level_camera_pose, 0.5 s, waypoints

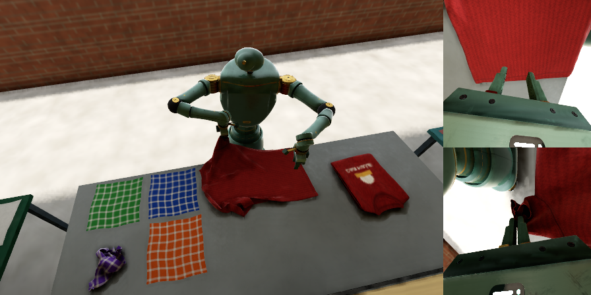R -36 1096 974, -4 98 20, 17 21 -96, 5. L 377 1035 690, 1 100 0, 8 0 100, 42. Base. Camera 1955, -3 78 62, 100 4 0
R491774494496598520517521404005 L594759422501600500508500600042 B500500500

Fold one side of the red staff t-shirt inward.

R497774494494598520525521405006 L594759422500600501508499600042 B516505453
